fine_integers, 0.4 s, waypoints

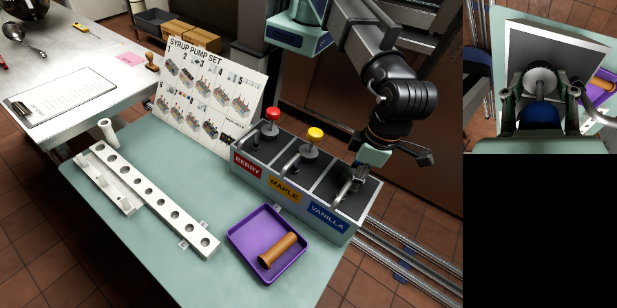R 501 -563 150, 0 0 -100, 27 -96 0, 51. Base. Camera 497 -1040 634, -42 52 -75, 76 65 2
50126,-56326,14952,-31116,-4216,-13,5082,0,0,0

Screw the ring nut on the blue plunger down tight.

50125,-56328,14950,-31336,-2044,-14,4383,-2,0,-1
